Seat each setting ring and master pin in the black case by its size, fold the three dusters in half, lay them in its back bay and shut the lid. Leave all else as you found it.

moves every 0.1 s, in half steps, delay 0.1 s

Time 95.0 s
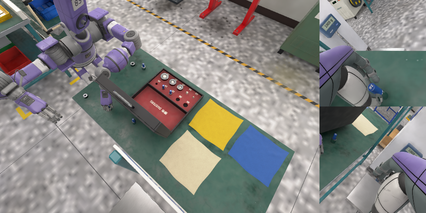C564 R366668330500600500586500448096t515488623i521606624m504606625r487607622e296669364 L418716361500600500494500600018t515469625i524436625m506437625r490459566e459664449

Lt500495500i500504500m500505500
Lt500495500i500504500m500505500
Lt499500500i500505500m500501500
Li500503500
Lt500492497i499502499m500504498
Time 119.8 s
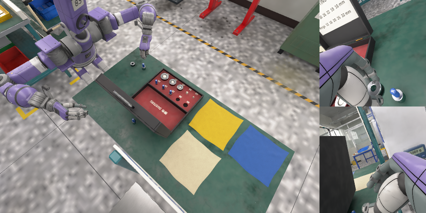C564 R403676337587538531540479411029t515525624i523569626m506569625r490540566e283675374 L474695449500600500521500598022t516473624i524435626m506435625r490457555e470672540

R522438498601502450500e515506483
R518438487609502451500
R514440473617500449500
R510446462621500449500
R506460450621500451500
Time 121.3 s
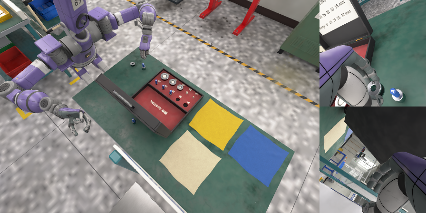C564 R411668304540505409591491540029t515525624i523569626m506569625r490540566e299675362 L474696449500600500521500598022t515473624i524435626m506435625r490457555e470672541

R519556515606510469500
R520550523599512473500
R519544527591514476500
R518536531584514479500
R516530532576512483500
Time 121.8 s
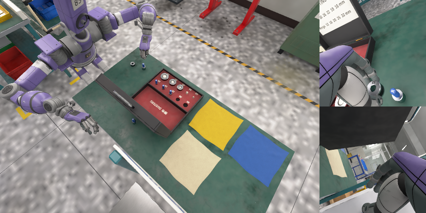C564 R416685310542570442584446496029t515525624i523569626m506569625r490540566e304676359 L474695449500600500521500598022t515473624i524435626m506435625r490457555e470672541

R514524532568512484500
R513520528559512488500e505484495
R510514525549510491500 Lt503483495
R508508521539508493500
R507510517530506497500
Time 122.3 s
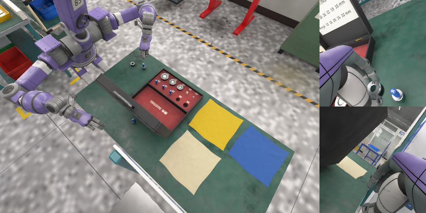C564 R420691320548587486575451454029t515525624i523569626m506569625r490540566e308674358 L474695449500600500521500598022t515473624i524435626m506435625r490457555e470672541

R504506511522504498500
R503502508512502498500
hold
hold
hold
R510502500503498504500
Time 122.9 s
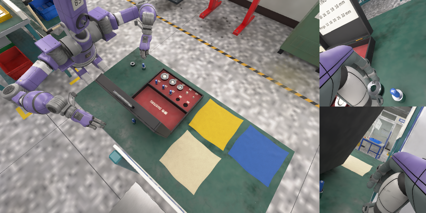C564 R421692322549587494573456448029t515525624i523569626m506569625r490540566e308674357 L474695449500600500521500598022t516473624i524435626m506435625r490457555e470672541

R525504502507494507500
R539508503512492510500
R547510504514488512500
R556512505517486513500
R560512506517486515500
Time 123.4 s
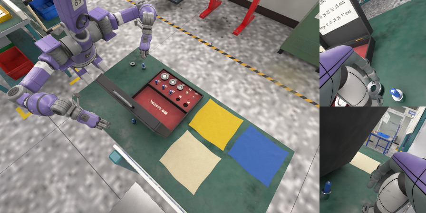C564 R428694324542590504579465449029t515525624i523569626m506569625r490540566e318674354 L474695449500600500521500598022t516473624i524435626m506435625r490457555e470672541

R564514507519484515500
R564514507519484515500 L500500500
R564514507519486515500
R562512505517486515500
R554512505515488514500
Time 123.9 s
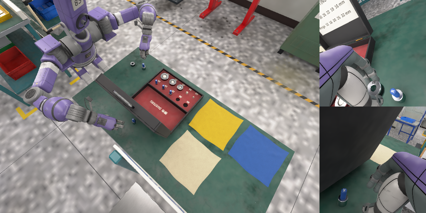C564 R445697326527593526589486458029t515525624i523569626m506569625r490540566e343673351 L474695449500600500521499598022t516473624i524435626m506435625r490457555e470672541

R548512506514490512500
R535508502510492508500
R525506502507494505500
hold
R502502500500500502500
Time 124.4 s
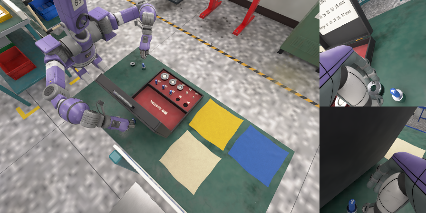C564 R456700328515591539594499466029t515525624i523569626m506569625r490540566e365671356 L474695449500600500521500598022t516473624i524435626m506435625r490457555e470672541

hold
hold
R503506504
R503514508
R502520512
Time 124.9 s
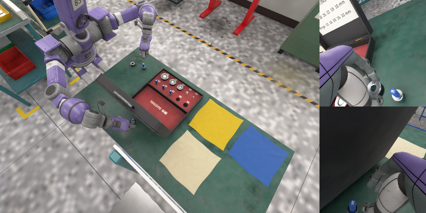C564 R456701329514591539594500466029t515525624i523569626m506569625r490540566e366672356 L474695449500600500521500598022t516473624i524435626m506435625r490457555e470672541

R503524516e485506495
R505528517502500498500
R505532519
R505534519
R505534517
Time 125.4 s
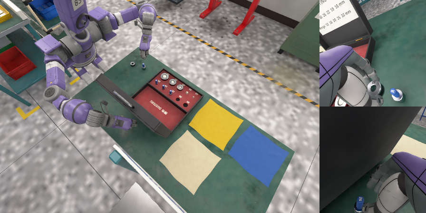C564 R457708333515591540594500466029t515525624i523569626m506569625r490540566e362675355 L474695449500600500521500598022t516473624i524435626m506435625r490457555e470672541

R504532513
R504526511
R504518510
R503514506
R500508502
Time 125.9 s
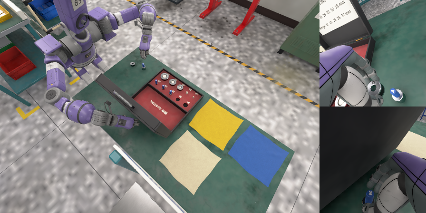C564 R459715337515591540594500466029t515525624i523569626m506569625r490540566e361679354 L474695449500600500521500598022t516473624i524435626m506435625r490457555e470672541

hold
hold
hold
Rt500505500i500494500m500495500
hold
Rt500505500i500494500m500495500
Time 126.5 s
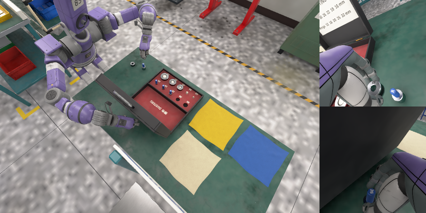C564 R459716337515591540594500466021t515528624i523564626m506565626r490540566e361679354 L474695449500600500521500598022t516473624i524435626m506435625r490457555e470672541

Rt500504500i500494500m500494500
Rt500504500i500494500m500495500
Rt500504500i500494500m500494500
Rt500504500i500493499m500494499
Rt500499500i500498499m500497499
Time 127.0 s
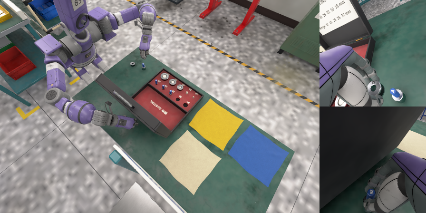C564 R459716337515591540594500466010t515533624i524558626m506559626r490540566e361679354 L474695449500600500521500598022t516473624i524435626m506435625r490457555e470672541

Rt500506498i499496498
Rt501514496i499495498m500496498r500500497
Rt502519493i499492497m500494496
Rt502517494m500493496r500500497
Ri498491497m500491496r500500497
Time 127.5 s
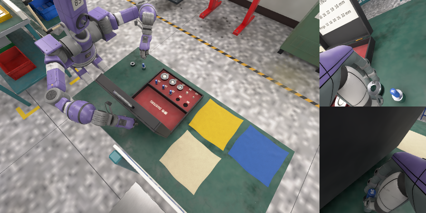C564 R459716337515591540594500466007t515535624i524556625m506558625r490540563e361679354 L474695449500600500521500598022t516473624i524435626m506435625r490457555e470672541

hold
Rr500500497
Rm499491496r500500497
hold
Rr500501498
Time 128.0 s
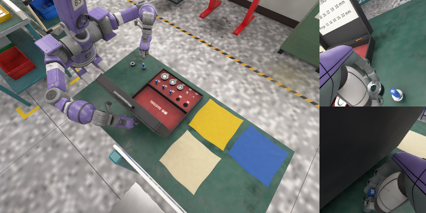C564 R459716337515591540594500466006t515535624i524556626m507558625r490540559e361679354 L474695449500600500521500598022t516473624i524435626m506435625r490457555e470672541

hold
hold
R499486494r500501499
R496470487
R489454482
R479450483r500501499
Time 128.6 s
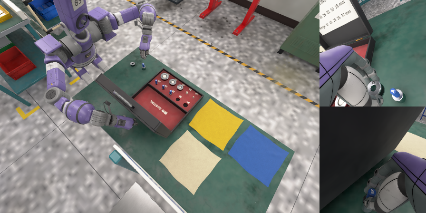C564 R457711335515591540594500466006t515535624i524556626m507558625r490542557e361677354 L474695449500600500521500598022t516473624i524435626m506435625r490457555e470672541

R458454489
R437466501e434482485
R426474507
R423480511
R423484515
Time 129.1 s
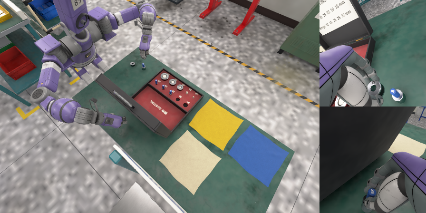C564 R443702334515591539594499466006t515535624i524556626m507558625r490543556e349673352 L474695449500600500521500598022t516473624i524435626m506435625r490457555e470671541

R424484517500498500500
R426484521500496502500
R428484527500496502500
R431486534500494500500
R434488542498492500500e433492514
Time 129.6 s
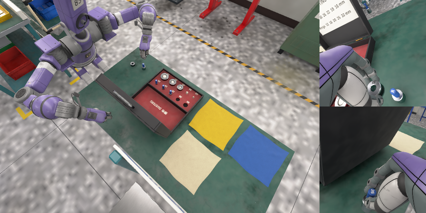C564 R421698341514591539595499468006t515535624i524556626m507558625r490543556e323674353 L474695449500600500521500598022t516473624i524435626m506435625r490457555e470672541

R439486547498490502500
R442486551498488502500
R444488554498488502500
R445488556498488502500
R454488551498490500500
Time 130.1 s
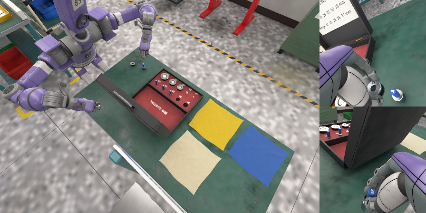C564 R406695354509592538597500477006t515535624i524556626m507558625r490543556e310673357 L474695449500600500521500598022t516473624i524435626m506435625r490457555e470672541

R460490541498490500500t503516495i498491497
R469494532498492502500
R479496522
R490496512500498500500
R496498503502498500500
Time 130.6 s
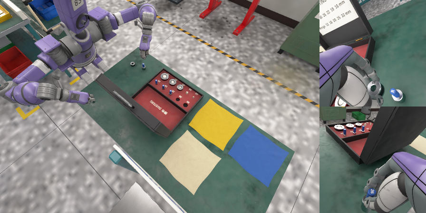C564 R397693363506593536598500483006t516535624i525556626m507558625r490543556e301673361 L474695449500600500521500598022t516473624i524435626m506435625r490457555e470672541

hold
hold
hold
B500502500
B500505500
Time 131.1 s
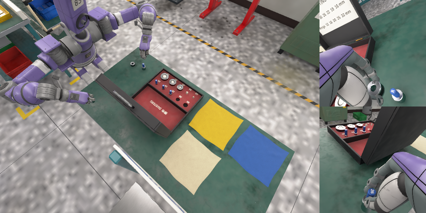C564 R397693363506593537599500484006t516535624i525556626m507558625r490543556e301673361 L474695449500600500521500598022t516473624i524435626m506435625r490457555e470672541

B499509500
B498513500
B498516500
B498519500
B498523500
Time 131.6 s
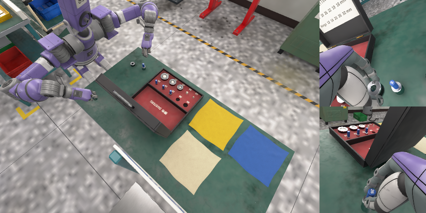C564 R401693368506593537599500484006t516535624i525556626m507558625r490543556e304673365 L477695454500600500521500598022t516473624i524435626m506435625r490457555e473672545

B498526500
B498528500
Ri497490496 B497530500
B497532499
B497534499
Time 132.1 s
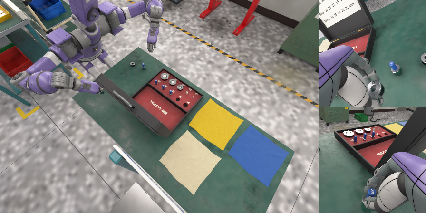C564 R410693381506593537599500483006t516535624i524556626m507558625r490543556e313673377 L487695467500600500521499598022t516473624i524435626m506435625r490457555e482672557

B497535500
B496537500
B496538500
B496539500
B496539500
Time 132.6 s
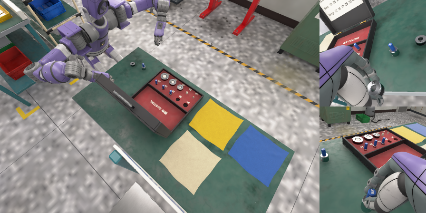C564 R421693397506593537599500483006t516535624i524556626m507557625r490543556e324673393 L498695483500600500521500598022t516473624i524435626m506435625r490457555e494672573

B497538500
B497537500
B497536500
B496535499
B496534499
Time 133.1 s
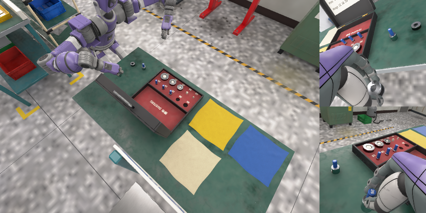C564 R435693415506593537599500483006t516535624i524556626m507557625r490543556e339673413 L512695501500600500521500598022t516473624i524435626m506435625r490457555e508672592

B497532500
B498529500
B498527500
B498524500
B498521500
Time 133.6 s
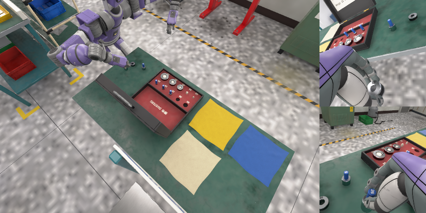C564 R444693428506593537599500483006t516535624i524556626m507557625r490543556e348673426 L521696514500600500521500598022t516473624i524435626m506435625r490457555e518672605

B498518500
B498514500
B499511500
B499507500
B500504500
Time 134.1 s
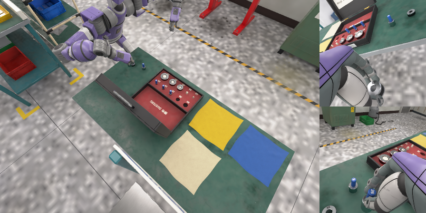C564 R448693434506593537599500483006t516535624i524556626m507557625r490543556e352673431 L525695520500600500521500598022t516473624i524435626m506435625r490457555e522672611

B500502498
B500503494
B500506487
B500509480
B500513474
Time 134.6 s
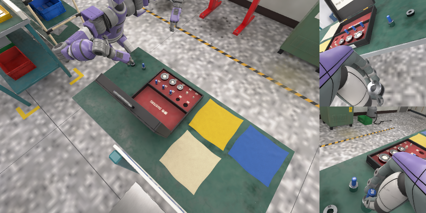C564 R446693434507593537598500480006t516535624i524556626m507557625r490543556e351673434 L525695518500600500524500597022t516473624i524435626m506435625r490457555e524672610

B500516468
B500519462
B501521456
B501523450
B501526446
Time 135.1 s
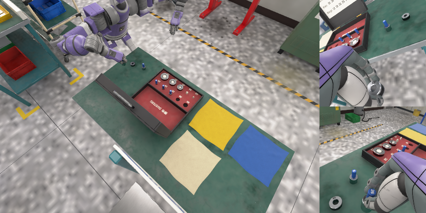C564 R436693436512593535594500467006t516535624i524556626m507557625r490543556e342673449 L526695508500600500537500593022t516473624i524435626m506435625r490457555e537672600

B501528442
B502530437
B502532432
B502535427
B502536426
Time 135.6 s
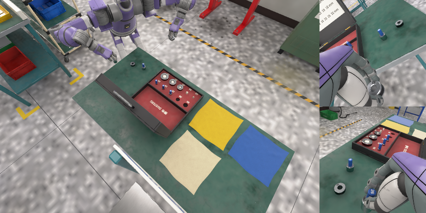C564 R418693444521593531582500443006t516535624i524556626m507557625r490543556e330673483 L524695490500600500560499580022t516473624i524435626m506435625r490457555e560672574

B502537422
B502537421
B503538419
B503539420
B503540417
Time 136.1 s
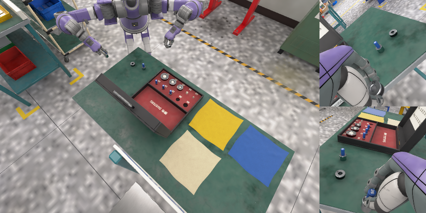C564 R402693457529593524564500423006t516535624i524556626m507557625r490543556e328673514 L517695472501600500580499561022t516473624i524435626m506435625r490457555e573672547

B502539419
B503539418
B503537421
B502537421
B502537421
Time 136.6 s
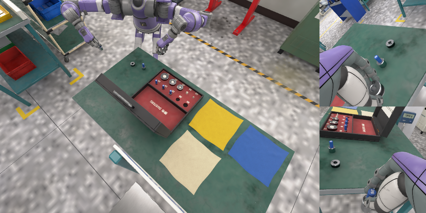C564 R390693475535593514537500407006t516535624i524556626m507557625r490543556e336673553 L503695455501600500594499534022t516473624i524435626m506435625r490457555e579672510

B502536425
B502534430
B502532434
B502530437
B501528441
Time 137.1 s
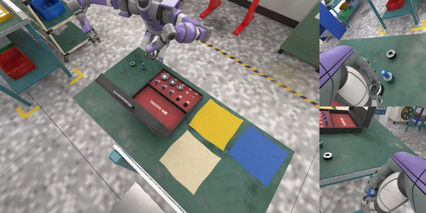C564 R384693495537593504511500401006t516535624i524556626m507557625r490543556e354673584 L487695444501600500600499506022t516473624i524435626m506435625r490457555e575672475

B501526445
B501523451
B501521455
B500519461
B500515468
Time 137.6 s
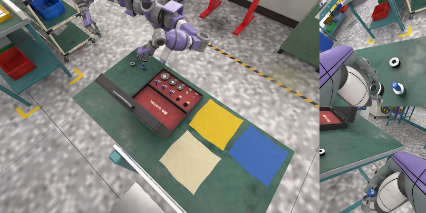C564 R382693509537593497491500400006t516535624i524556626m507557625r490543556e371673604 L474696439501600500599499487022t516473624i524435626m506435625r490457555e566672452

B500512474
Rm499493497 B500509480
B500507486
B500504493
hold
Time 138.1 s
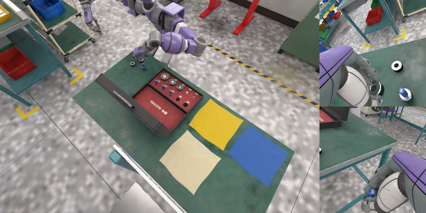C564 R383693515537593494483500401006t516535624i524556626m506557625r490543556e381673611 L469695438500600500598500479022t516473624i524435626m506435625r490457555e560672442

B500502500
B499506500
B499510500
B498513500
B498516500
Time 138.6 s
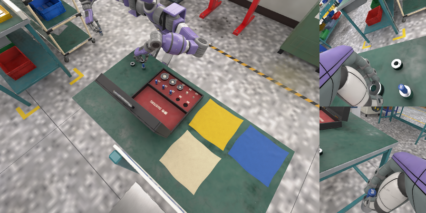C564 R386693513537593494483500401006t516535624i524556626m506557625r490543556e384673609 L472695436500600500598500479022t516473624i524435626m506435625r490457555e563672439

B497519500
B497522500
B497524501
B497526501
B496530500
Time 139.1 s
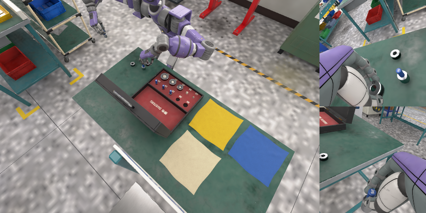C564 R395693507537593494483500401006t516535624i524556626m506557625r490543556e392673604 L481695430500600500598500479022t516473624i524435626m506435625r490457555e571672434

B496532500
B495533500
B495534500
B495535500
B495537501
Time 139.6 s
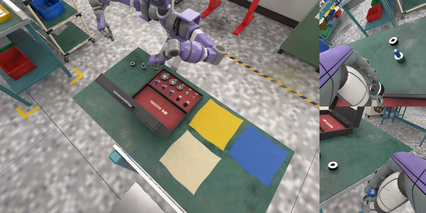C564 R412693496537593494483500401006t516535624i524556626m506557625r490543556e410673592 L498695419500600500598500479022t516473624i524435626m506435625r490457555e589672422

B495538501
B495539500
B495539500
B495539500
B495539500
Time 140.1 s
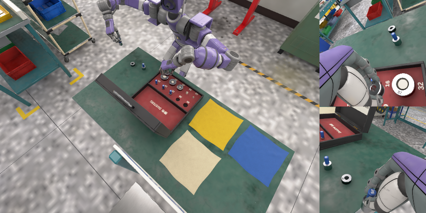C564 R428693485537593494483500401006t516535624i524556626m506557625r490543556e424673582 L514695408500600500598500479022t516473624i524435626m506435625r490457555e603672413

B495539500
B495538501
B495536501
B495535500
B495533500
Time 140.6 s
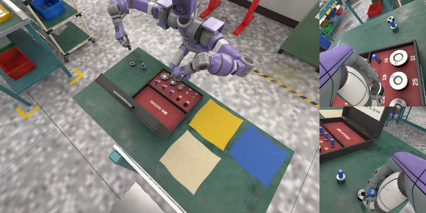C564 R447693472537593494484500401006t516535624i524556626m506557625r490543556e445673568 L533695395500600500598500479022t516473624i524435626m506435625r490457555e624672399

B496532500
B496530500
B496528500
Rt502516494 B497525501
B497522501
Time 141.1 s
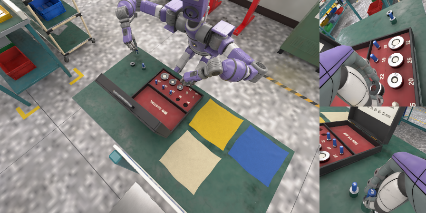C564 R459693464537593494484500401006t516535624i524556626m506557625r490543556e456673561 L545695387500600500598500480022t516473624i524435626m506435625r490457555e635672392

B498519500
B498517500
B498514500
B498510500
B499507500
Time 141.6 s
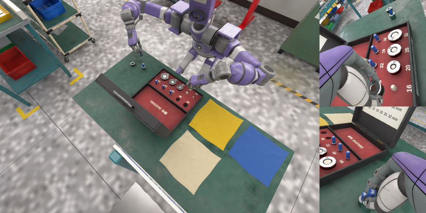C564 R468693458537593494484500401006t515535624i524556626m506557625r490543556e465673554 L554696382500600500598500480022t516473624i524435626m506435625r490457555e645672386

B500504500
hold
hold
hold
hold
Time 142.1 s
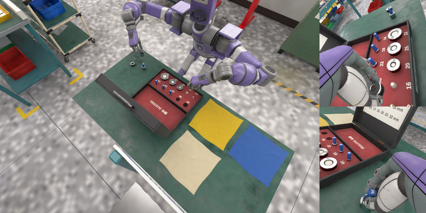C564 R468693458537593494484500401006t515535624i524556626m506557625r490543556e466673554 L554695381500600500598500480022t516473624i524435626m506435625r490457555e646672385

hold
L502508498500496500500
L503518495500490500500
L505528493500486500500
L507534493500484500500
L507540493500484500500
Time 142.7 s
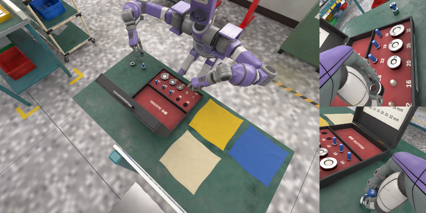C564 R468693458537593494484500401006t515535624i524556626m506557625r490543556e466673554 L555699380500600500599500486022t516473624i524435626m506435625r490457555e648673386

L507544493500484502500
L503540495500490502500
L502534498
L500526500
L500518500
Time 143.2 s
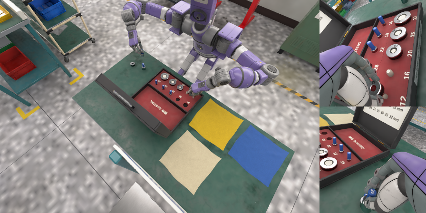C564 R468693458537593494484500401006t515535624i524556626m506557625r490543556e466673554 L556710379500600500600500497022t516473624i524435626m506435625r490457555e652675389

L500508500
hold
hold
L502500500
L502502500
L500506500500498498500
